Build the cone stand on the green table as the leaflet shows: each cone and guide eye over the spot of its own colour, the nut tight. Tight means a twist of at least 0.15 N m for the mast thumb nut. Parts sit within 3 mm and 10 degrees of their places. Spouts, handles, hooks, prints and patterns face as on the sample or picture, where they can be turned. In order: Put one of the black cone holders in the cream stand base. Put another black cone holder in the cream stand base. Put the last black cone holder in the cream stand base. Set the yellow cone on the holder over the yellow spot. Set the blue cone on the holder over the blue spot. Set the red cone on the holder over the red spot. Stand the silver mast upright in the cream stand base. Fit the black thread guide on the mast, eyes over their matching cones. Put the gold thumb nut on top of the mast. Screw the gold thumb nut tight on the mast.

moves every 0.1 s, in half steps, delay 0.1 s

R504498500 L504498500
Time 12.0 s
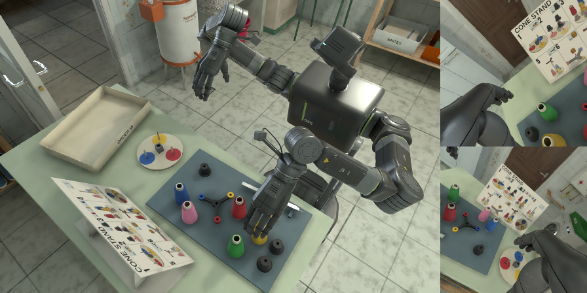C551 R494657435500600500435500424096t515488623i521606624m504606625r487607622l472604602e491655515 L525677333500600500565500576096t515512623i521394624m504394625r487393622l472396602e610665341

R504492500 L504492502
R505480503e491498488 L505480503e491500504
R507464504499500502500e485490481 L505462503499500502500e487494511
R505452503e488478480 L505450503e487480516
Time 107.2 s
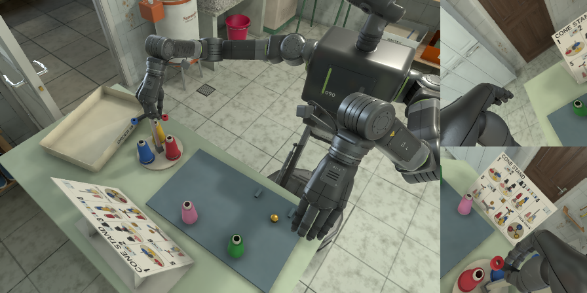C551 R443678427501600498459498409009t515534625i524557627m506558625r490543556l478541551e490667507 L545642319500600500556500583096t515512623i521394624m504394625r487393622l472396602e620642348

R518476488t500499500i499502500m500503500
R537460475t500498500i499503500m500503500
R564462457500498500500t500493499i499509499m500508500r500500503l500500502
R583482443t500489499i500513499m500512500r500499504l500499503
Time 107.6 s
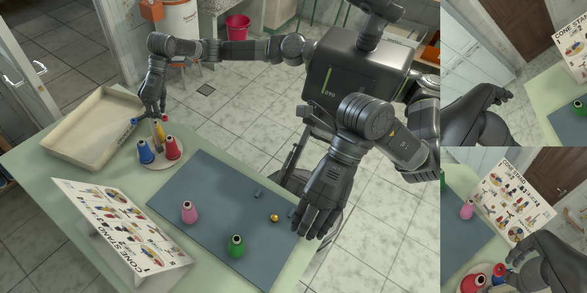C551 R447673424501600497460498408014t514532625i523560627m506562625r490543556l478541551e489667504 L545642319500600500556500583096t515512623i521394624m504394625r487393622l472396602e620642348

R593500433500498500500t501490499r500497504l501498506
R594510431500498500500m500504500r500498505
R593518433m500501500r500499505l500500503
R592524435500498500500r500501503l500500502
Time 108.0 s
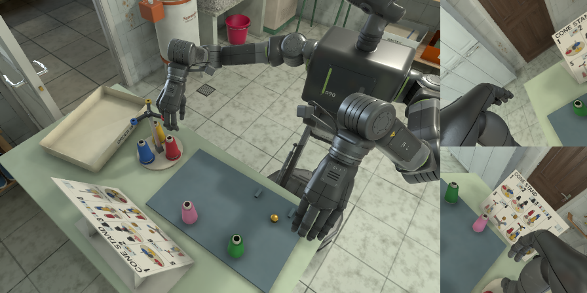C551 R465674411501600498461498408036t515522624i523572626m506572625r490540562l479539557e488670497 L545642319500600500556500583096t515512623i521394624m504394625r487393622l472396602e620642348

R591528436500496500500r500500502l500500502
R591530436r500500502
R591534436
R591534436502498501500
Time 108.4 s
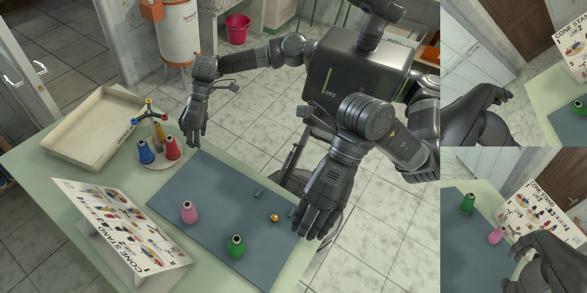C551 R483680398501600498463498407036t515521624i523572626m506572625r490540566l478539559e488675487 L545642319500600500556500583096t515512623i521394624m504394625r487393622l472396602e620642348

R590536438
R590538438500498500500
R588542440501498498500
R587542439
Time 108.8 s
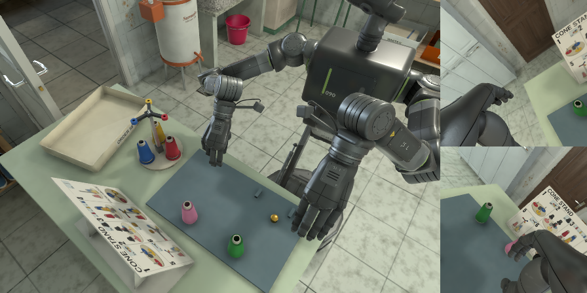C551 R498687386500600499464499407036t515521624i523572626m506572625r490540566l478539559e490681474 L545642319500600500556500583096t515512623i521394624m504394625r487393622l472396602e620642348

R586544440500498500500
R586546440
R583548441500498500500
R584550439
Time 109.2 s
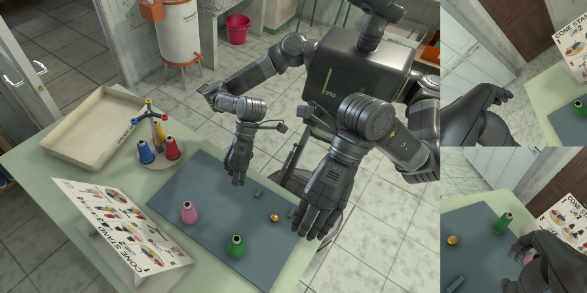C551 R517698373501600499465500406036t515521624i523572626m506572625r490540566l478539559e496687460 L545642319500600500556500583096t515512623i521394624m504394625r487393622l472396602e620642348

R583554441500498500500e541524441
R581556444499498502500
R577562446499498502500
R572566453500498500500
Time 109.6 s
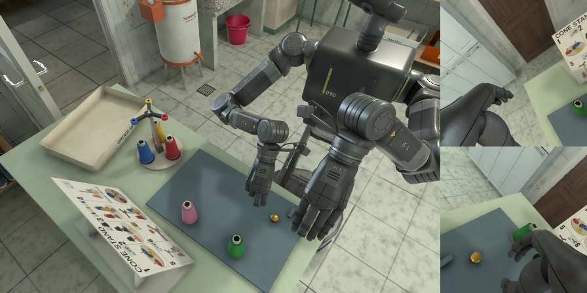C551 R533709360500600500466500406036t515521624i523572626m506572625r490540566l478539559e504692448 L545642319500600500556500583096t515512623i521394624m504394625r487393622l472396602e620642348

R555566463500498500500
R539560476
R518538488
hold
